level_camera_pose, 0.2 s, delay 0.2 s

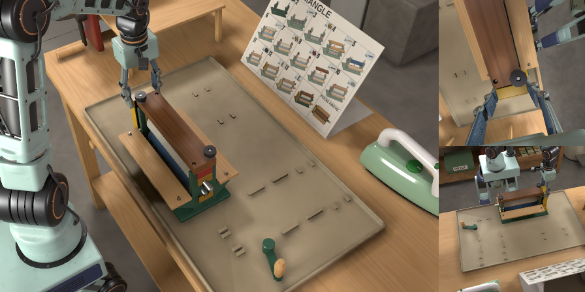R -198 934 1004, 0 100 1, -83 0 -56, 67. Base. Camera 1112, 0 75 66, 100 0 0
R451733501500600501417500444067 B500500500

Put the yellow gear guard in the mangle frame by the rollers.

R451734500500600500417500444058
